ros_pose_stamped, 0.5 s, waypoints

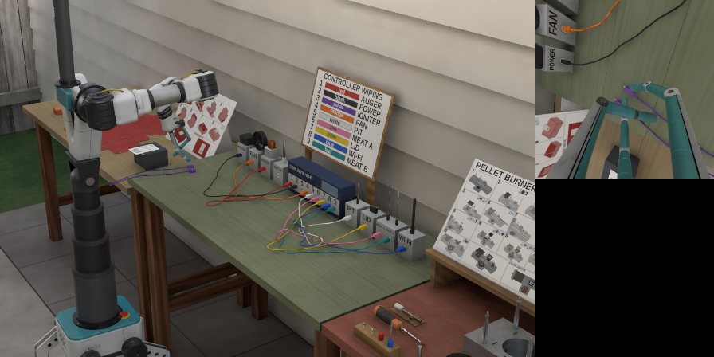R 482 120 79, 41 -11 -91, -88 23 -42, 47, tips 0 53 154, 16 8 200, -16 8 199. Base. Camera -788 -2753 1330, 45 80 -40, 87 -50 0
pose: {position: {x: 0.4816, y: 0.1201, z: 0.0795}, orientation: {x: -0.597, y: 0.772, z: -0.172, w: 0.133}}
gripper: {position: 0.0465}
thumb: {thumb_x: 0.0000, thumb_y: 0.0532, thumb_z: 0.1545}
index: {index_x: 0.0158, index_y: 0.0084, index_z: 0.1998}
middle: {middle_x: -0.0158, middle_y: 0.0084, middle_z: 0.1994}
base: {forward: 0.0000, left: 0.0000, turn_left: 0.000}

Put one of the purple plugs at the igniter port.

pose: {position: {x: 0.4680, y: 0.1402, z: 0.0468}, orientation: {x: -0.588, y: 0.780, z: -0.173, w: 0.130}}
gripper: {position: 0.0467}
thumb: {thumb_x: 0.0000, thumb_y: 0.0531, thumb_z: 0.1545}
index: {index_x: 0.0157, index_y: 0.0084, index_z: 0.1998}
middle: {middle_x: -0.0155, middle_y: 0.0083, middle_z: 0.1993}
base: {forward: 0.0000, left: 0.0002, turn_left: 0.000}
